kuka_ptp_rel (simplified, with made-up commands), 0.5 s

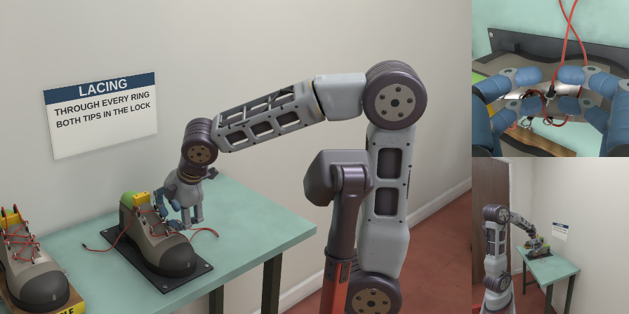R joints -46 -3 119 -19 45 -136, 681 287 101, 40 8 -91, -89 -21 -41, 14, tips 18 -15 131, 18 15 131, -18 15 130, -18 -17 131. Torso joints 174. Base. Camera -189 696 697, 76 -51 -41, -55 -84 2

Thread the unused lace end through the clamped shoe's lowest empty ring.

PTP_REL {A1 -1.89, A2 2.54, A3 -3.90, A4 -0.80, A5 6.34, A6 1.33}
GRIP(13.9)
SET_ring({ring_x 0.0, ring_y 1.3, ring_z -0.9})
